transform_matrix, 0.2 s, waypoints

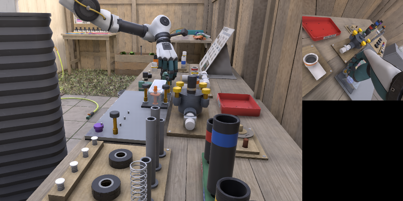R 570 -324 94, 0 0 -100, -17 -99 0, 11, tips 21 36 123, 24 58 124, 6 66 126, -10 43 56, -22 42 51. Base. Camera 127 -1180 326, 36 87 -33, 92 -39 0
matrix: 0.985 -0.171 0.004 0.570 -0.171 -0.985 0.000 -0.324 0.004 -0.001 -1.000 0.094; gripper: 0.011; thumb: 0.021 0.036 0.123; index: 0.024 0.058 0.124; middle: 0.006 0.066 0.126; ring: -0.010 0.043 0.056; little: -0.022 0.042 0.051
base: 0.000 0.000 0.000

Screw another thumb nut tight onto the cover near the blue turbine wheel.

matrix: 0.986 -0.168 -0.004 0.566 -0.168 -0.986 0.006 -0.325 -0.005 -0.005 -1.000 0.094; gripper: 0.004; thumb: 0.012 0.036 0.122; index: 0.024 0.057 0.123; middle: 0.006 0.063 0.125; little: -0.021 0.042 0.051
